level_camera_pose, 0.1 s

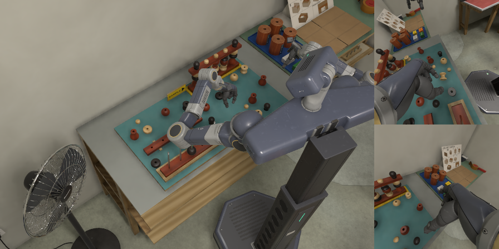R 508 1322 1331, -38 91 14, 36 0 93, 72, tips 15 -12 123, 15 106 124, 6 43 74, -10 40 66, -22 39 60. L 221 1419 1121, 13 95 -28, -74 -10 -67, 16, tips 15 -25 125, 16 -68 126, 6 -44 74, -10 -41 66, -21 -39 59. Base. Camera 1650, 1 82 57, 100 -1 0
R627830583462591514536500593072t500500500i500500500m500500500r500500500l500500500 L555855530513595472426490433016t500500500i500500500m500500500r500500500l500500500 B500500500

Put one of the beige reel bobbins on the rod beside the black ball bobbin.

Rm500500501 L557858531505597476435485426035t500513500i500487500l501500500
